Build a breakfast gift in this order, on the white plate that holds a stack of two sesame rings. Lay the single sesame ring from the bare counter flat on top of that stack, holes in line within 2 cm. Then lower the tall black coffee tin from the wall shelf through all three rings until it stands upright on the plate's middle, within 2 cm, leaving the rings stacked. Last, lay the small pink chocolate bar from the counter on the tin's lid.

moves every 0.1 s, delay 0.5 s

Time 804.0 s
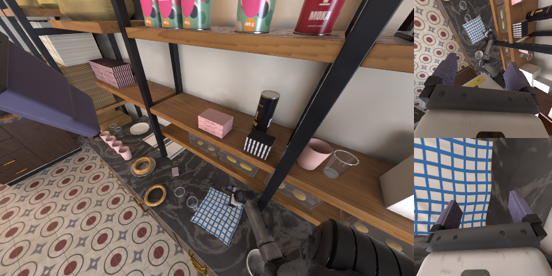C541 R538723355461583541525467591094e569671257 L468522268517584551586462534094e417527190 E447541

hold
R498499499
R492497497500498501500
R481494492501494502500e504500497
R469491484501490503500e509499495
R459488474500487504500e511499492
R449485463499484506500e511499490
R443483452499481507500e513498488
R440481439497479509500e515497487
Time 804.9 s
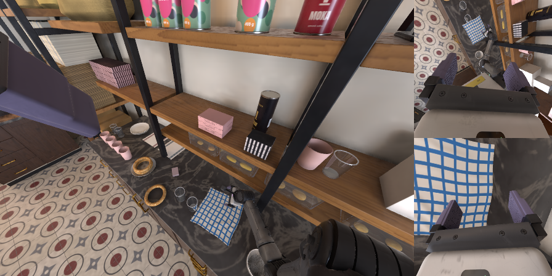C541 R534722354459582540522467592094e569671257 L468522268517584551586462534094e417527190 E447541

R440480427495478510500e516497486
R445478418494478510500e516497485
R452476413492478511500e516496486
R462475414491480510500e515495487
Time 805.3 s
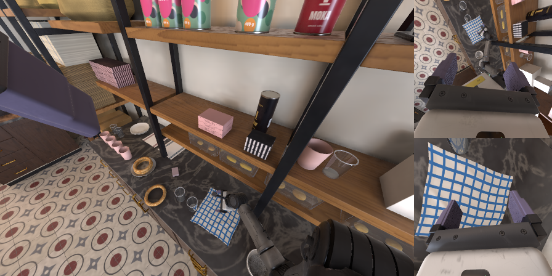C541 R517716342447579531507468595094e572670254 L468522268517584551586462534094e418527190 E447541

R472476420491482509500e514495489
R480478430492484508500e512496490
R487481445493488507500e509497493
R493486463495492505500e507498496
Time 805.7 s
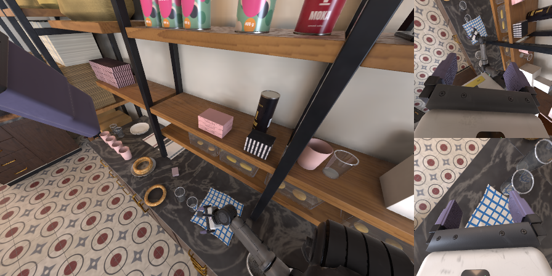C541 R493707310431572506481474595094e578669248 L468522268517584551586462534094e418527190 E447541

R497493482497496502500
R499498495
hold
R500500500
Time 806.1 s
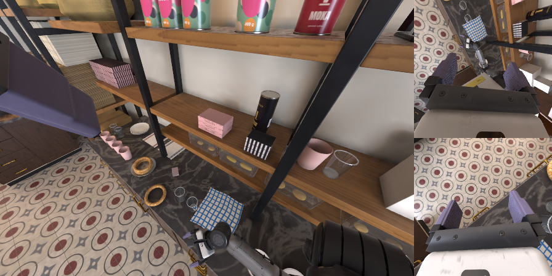C541 R482698278424562480461481590094e584667242 L468522268517584551586462534094e417527190 E447541

hold
L499500500
L496503502501501499500
L488508505502502498500e492509495
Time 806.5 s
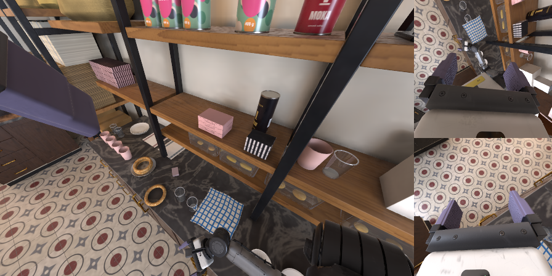C541 R480695271424559474457483589094e585667241 L468522268517584551586462534094e418527190 E447541

L479514508504503497500e488514490
L469521510505504496500e483521485
L460529512507505495500e479529481
L452537512510506495500e477535475
L445548511512505496500e476542469
L439558508513504497500e478545464
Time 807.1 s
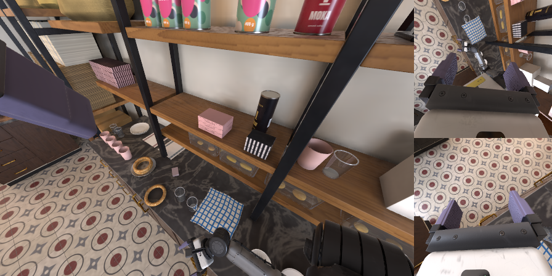C541 R480695271424559474457483589094e585666241 L465525269519583552586460531094e415531188 E447541

L435567502514502498500e481549459
L433577494515500500500e485553453
L434587485515498503500e491553449
L438594475514496505500e498548444
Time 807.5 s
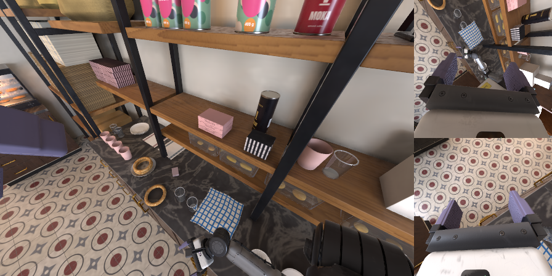C541 R480695271424559474457483589094e585667241 L450536273528576559585452521094e408541181 E447541

L442599464512494508500e505545441
L449600453510492511500e511541441
L459598444507491513500e516533442
L468594435504491515500e520525445
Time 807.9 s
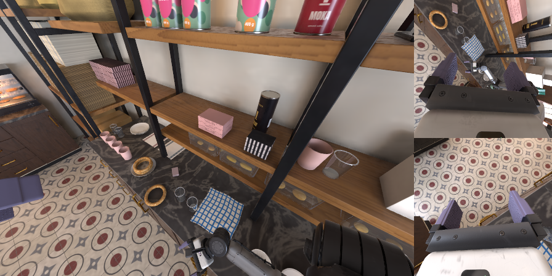C541 R480695271424559474457483589094e585666241 L423564274532562572584447508094e400562164 E447541

L477586430501491516500e523517447
L485576428498491516500e524511453
L492567429496492515500e524507458
L498555433495493514500e523503464
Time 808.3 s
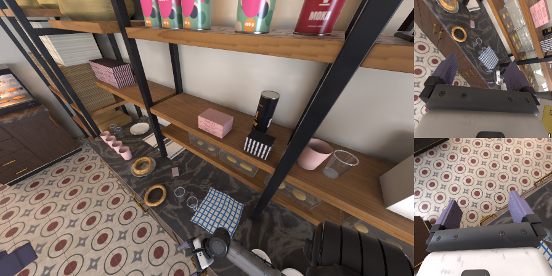C541 R480695271424559474457483589094e585667241 L396611257517550585590457507094e403585134 E447541

L501544441495494512500e521499469
L503533451495496510500
L503524463495497507500
L502514476497498504500
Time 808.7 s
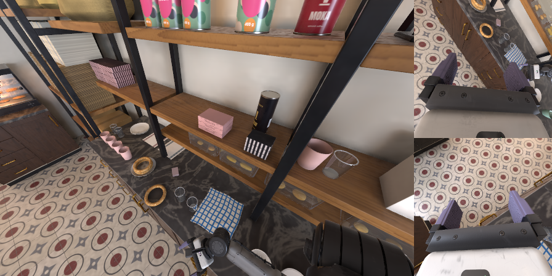C541 R480695271424559474457483589094e585667241 L388642231497550587596476517094e411590117 E447541

L500506489498499502500
hold
hold
hold
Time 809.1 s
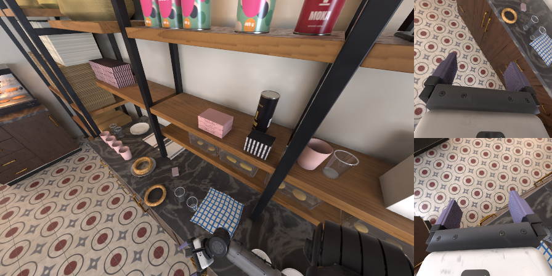C541 R480695271424559474457483589094e585667241 L388662205480554582596495527094e420591104 E447541

hold
B501500498
B502500493
B505500485
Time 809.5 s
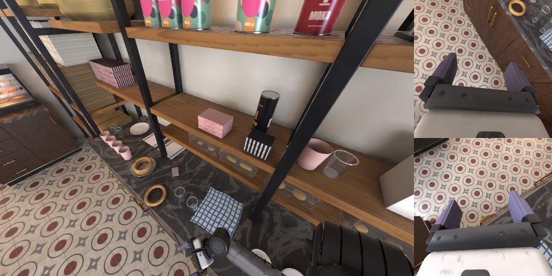C541 R480695271424559474457483589094e585667241 L389666199476555580596500528094e422589102 E447541

B508500477
B511500469
B513501462
L500500500 B516501455
B519502449
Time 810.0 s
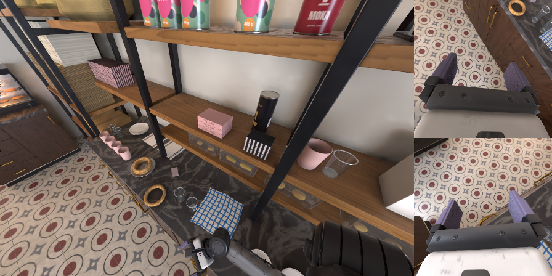C541 R479692274424559474457483589094e584664244 L387663202476556580596500528094e420587105 E447541

B521503443
B524504437
B526505432
B528508427
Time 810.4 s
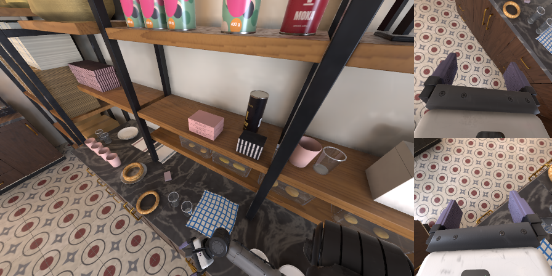C541 R475689277423559477461483590094e579661242 L381660209480556581597500524094e407584114 E447541

R500500500 B529510424
B531512421
B531514418
B531517416
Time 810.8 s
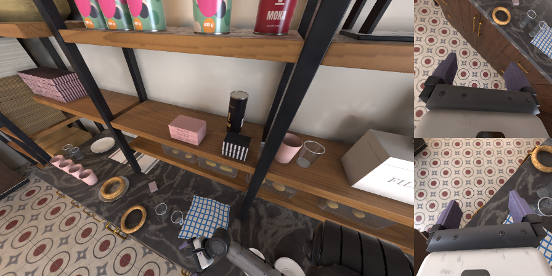C542 R480695275423559478462483591094e583666239 L385665208481556581597500523094e408589113 E447541

B531519415
B531521414
B529523414
B526524416
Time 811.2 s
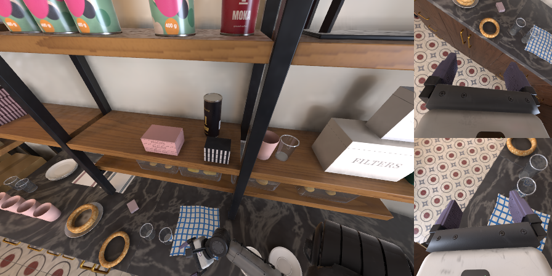C541 R477693277422559479463483591094e579665238 L380664211482556581598500522094e401588116 E447541

B524525418
B521525420
B518525423
B516524427
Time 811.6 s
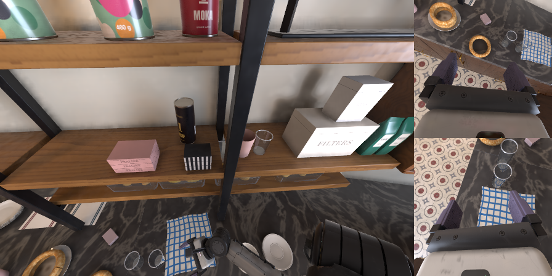C541 R477692275422559479462483591094e579664236 L381663208481555581597500522094e403587113 E447541

B514523432
B511522437
B509520442
B507517447
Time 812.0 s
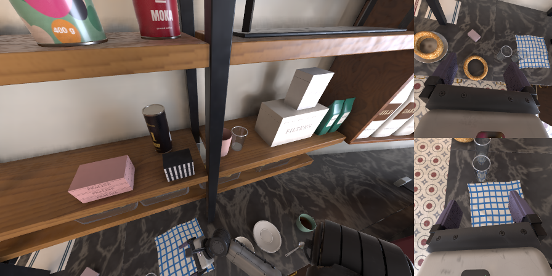C541 R478692276422559479463483591094e581664237 L382663210482556581598500522094e404586114 E447541

B505515454
B504513461
B503511469
B502508476
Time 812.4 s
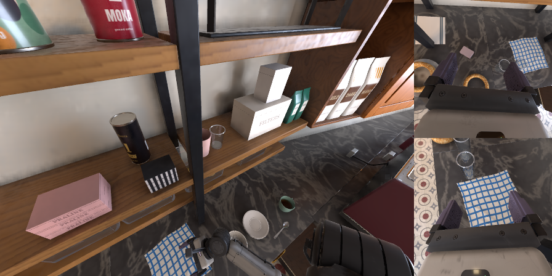C540 R483690277423559478461483591094e586662240 L387661209480556581597500524094e412584113 E447541

B501505483
B500503491
hold
hold
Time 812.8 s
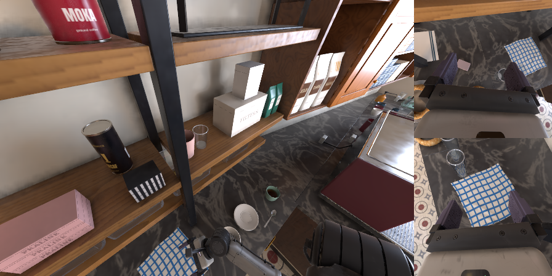C540 R482690276423559475458483589094e586662244 L389661205478556580596500527094e420584108 E447541

hold
hold
hold
E506501
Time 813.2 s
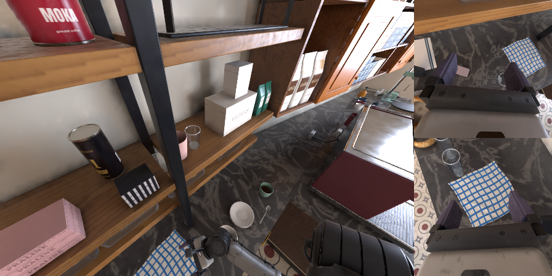C540 R482690276424559474457483589094e587662245 L389661204477556580596500528094e422584107 E447541

E525502
E554505
E587508
E616511
E639513
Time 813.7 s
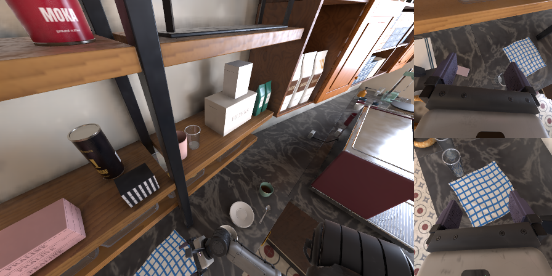C540 R482690276424559474457483589094e587662245 L389661204477556580596500528094e422584107 E447541

E654514
E659514
E654514
E639512
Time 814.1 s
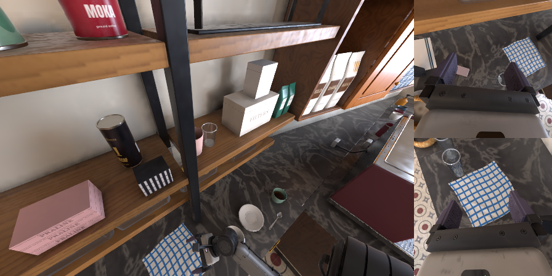C541 R483693276421559484469483594094e583664231 L382664216487556582599500515094e402587116 E457542

E616510
E585508
E551505
hold
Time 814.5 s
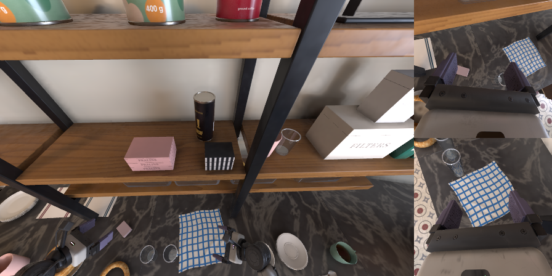C545 R511691280426559531526483595094e570662188 L395661287535556575591500458094e355585193 E493546

hold
hold
hold
hold
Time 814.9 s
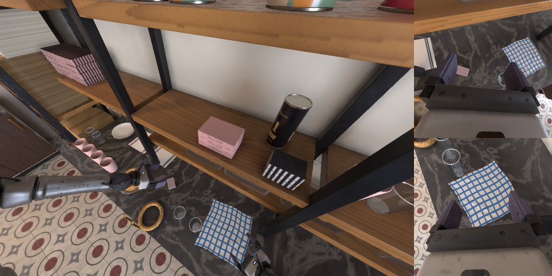C548 R541689268455559567574483565094e540661158 L447660337571556544553500415094e363583280 E524548

hold
L497506495500498500460
L493514488500495500460
L488524480500492500460
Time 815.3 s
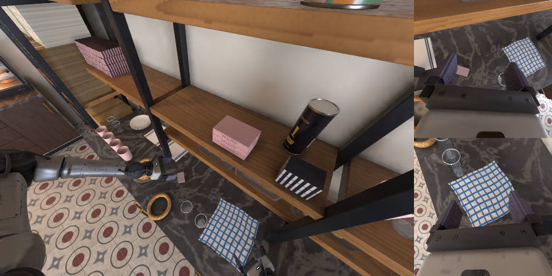C549 R542690259463559572582483555094e527662150 L457661339576556535542500409094e366584293 E529549

L484531474500490500500
L482535470500489501500
L482536470500489501460
L482536470499489500466
L482535469499488500500e509519504
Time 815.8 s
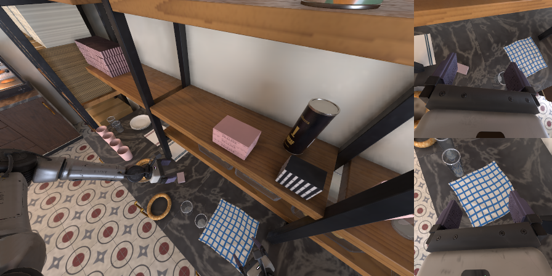C549 R542690259463559572582483555094e527662150 L454666335573556540548500412094e366585293 E529549

L482535468500488500500
L483534469500488501500
L483535468500487501500e508532494
L483534468500487501500e508533492
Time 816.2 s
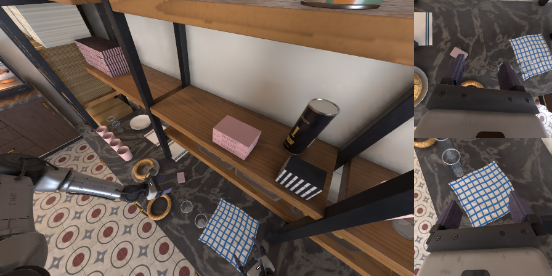C549 R542690259463559572582483555094e527662150 L447682322565556551561500421058e367591293 E529549

L484531469499488500500e510531493
L487525473499490500500
L490519480500492500500
L493513486500494500500
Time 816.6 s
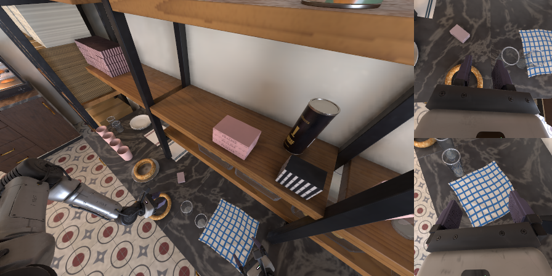C549 R542690259463559572582483555094e527662150 L439696309555557562575500434042e371602293 E529549

L497506493
hold
hold
hold
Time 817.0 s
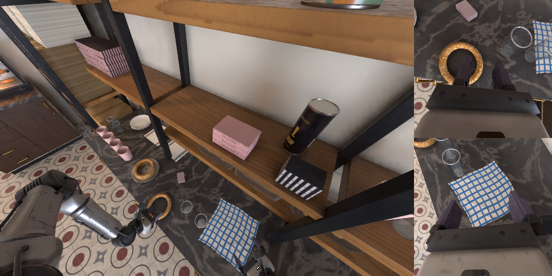C549 R542690259463559572582483555094e527662150 L433707297545557569584500446042e375613290 E529549

hold
L504509506
L509518513
L513526519
L514529521500500501500
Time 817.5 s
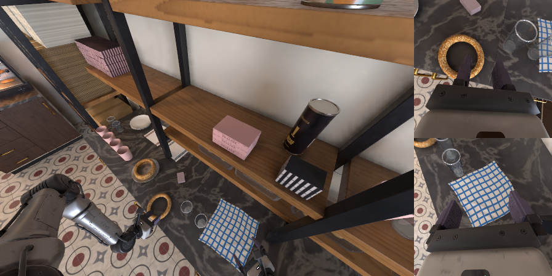C549 R542690259463559572582483555094e527662150 L433709295543557570585500448042e375615289 E529549

L513529519e524519505
L511526515
L507522511
L503519506
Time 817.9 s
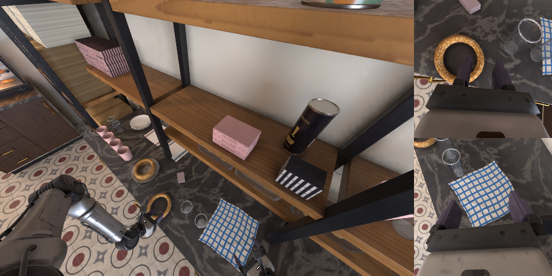C549 R542690259463559572582483555094e527662150 L436716300543557570585500448042e380620290 E529549

L502517504
L502515504
L502509502
L500503500
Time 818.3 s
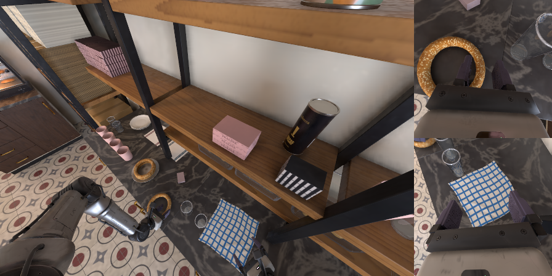C549 R542690259464559572582483555094e526662150 L440727307543557570585500448042e389627291 E529549

hold
hold
L500500500500500500497
L500500500500499500496
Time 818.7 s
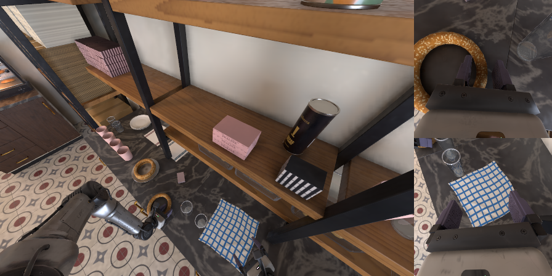C549 R542690259463559572582483555094e527662150 L441733308543557570585500448042e393631290 E529549

hold
L501500500500500500500
L500500500500500500497
hold
L500500500500500500497
hold
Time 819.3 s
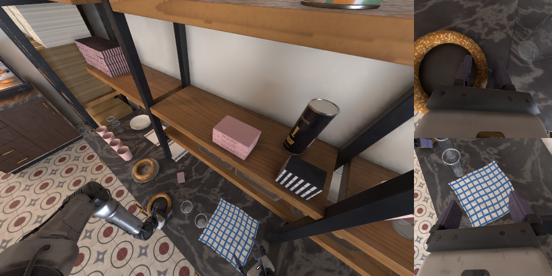C549 R542690259463559572582483555094e527662150 L441733308542557570586500448042e393632290 E529549

L500500500500500500497
hold
L500500500500500500497
hold
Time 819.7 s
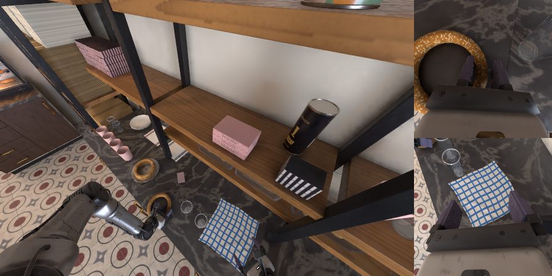C549 R542690259463559572582483555094e527662150 L441733308542557570586500448035e393632290 E529549

L500500500500500500497
hold
L500500500500500500497
hold
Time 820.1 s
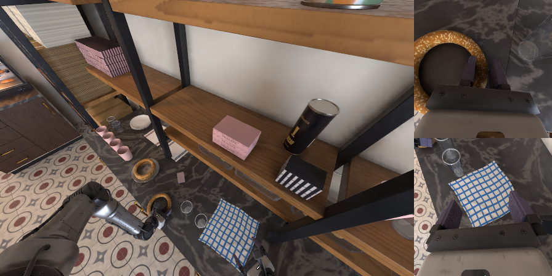C549 R542690259463559572582483555094e527662150 L441733308542557570586500448026e393632290 E529549

L500500500500500500497
hold
L500498500
L499490499
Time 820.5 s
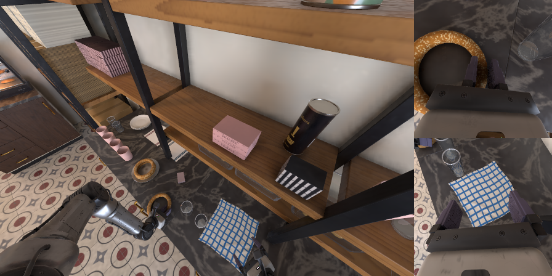C549 R542690259463559572582483555094e527662150 L441733308542557570586500448020e393632290 E529549

L497480500
L493472506500499500500
L489469514e482473510
L483471527500498500500
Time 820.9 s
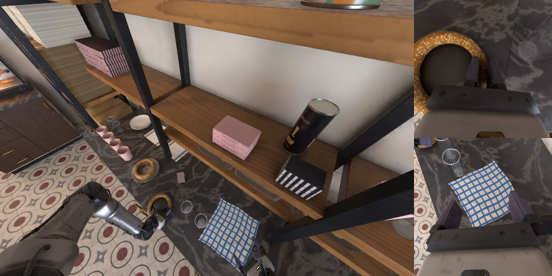C549 R542690259463559572582483555094e527662150 L441733308542557570586500448019e393632290 E529549

L477474538500496500500
L473478545500495500500
L473482547500496500500
L474487548500496500500
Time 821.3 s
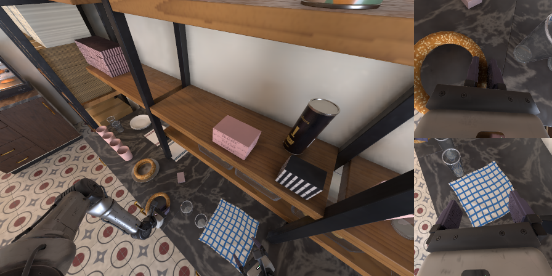C549 R542690259463559572582483555094e527662150 L439724310541558571586500449019e386623293 E529549

L473490548501495500500e496486504
L472492549501494500500e500490505
L473493549500494500500e502492506
L473494549500494500500
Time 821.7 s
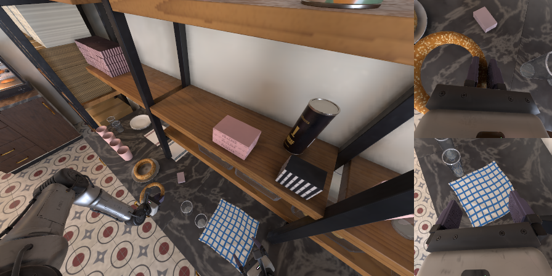C549 R542690259463559572582483555094e527662150 L431714323538558572588500453019e380613295 E529549

L473496548500495500500
L475497545500495500500
L478497541500495501500
L483497531500496501500
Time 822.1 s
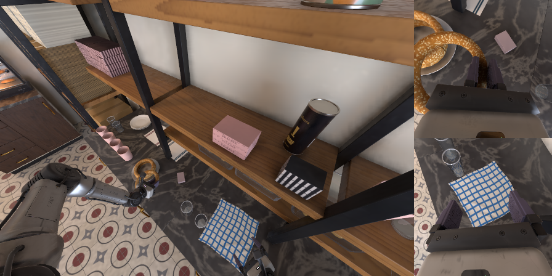C549 R542690259463559572582483555094e527662150 L419710344533557575591500460019e377607296 E529549

L488498521
L494499510500499500500
L498500503
hold
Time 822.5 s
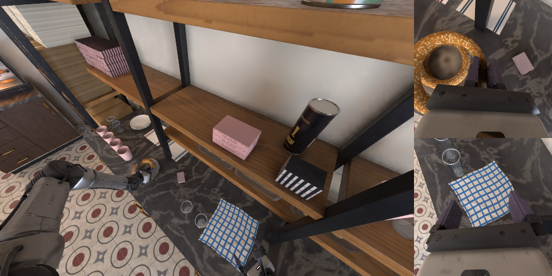C549 R542690259463559572582483555094e527662150 L408708364528557577594499467019e380607298 E529549

hold
L500508501501500501500
L500517503
L501522502
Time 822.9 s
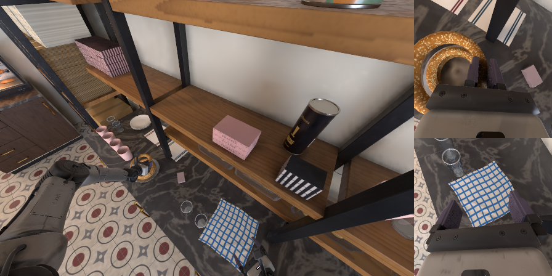C549 R542690259463559572582483555094e527662150 L403707374524558578595500470019e382609300 E529549

L501521501
L500517500
L500512500
hold
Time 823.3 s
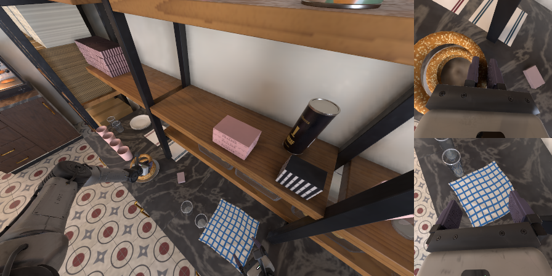C549 R542690259463559572582483555094e527662150 L403711375524557578595501470019e385613300 E529549

hold
L499500501
hold
hold
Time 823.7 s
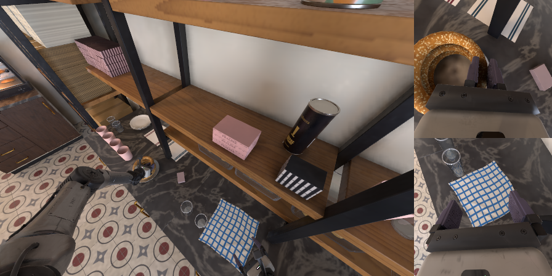C549 R542690259463559572582483555094e527662150 L403718375524557578595501470019e391620299 E529549

L500500500500500500540
L500500500500500500540
L500500500500500500540
L500500500500500500540
